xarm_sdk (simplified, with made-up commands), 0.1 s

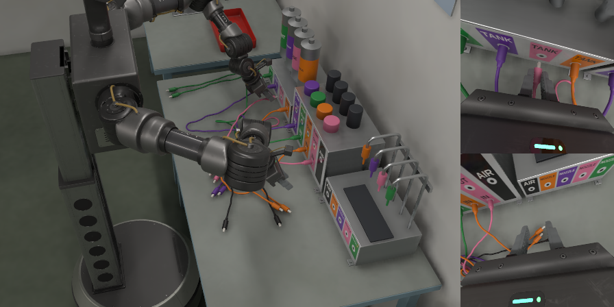R 536 -300 159, 58 0 -82, 0 -100 0, 34. L 643 235 61, 58 0 -81, 1 -100 0, 15. Base. Camera 110 -1380 1420, 16 69 -70, 97 -23 -1
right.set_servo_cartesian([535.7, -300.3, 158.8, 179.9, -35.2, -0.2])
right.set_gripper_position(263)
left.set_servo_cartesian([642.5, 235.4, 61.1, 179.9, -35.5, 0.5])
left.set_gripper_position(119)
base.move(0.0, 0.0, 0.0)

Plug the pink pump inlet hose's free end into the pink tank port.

right.set_servo_cartesian([535.8, -300.3, 158.7, 179.9, -35.1, -0.2])
left.set_servo_cartesian([645.4, 233.7, 59.9, 179.9, -35.5, 0.5])
left.set_gripper_position(2)
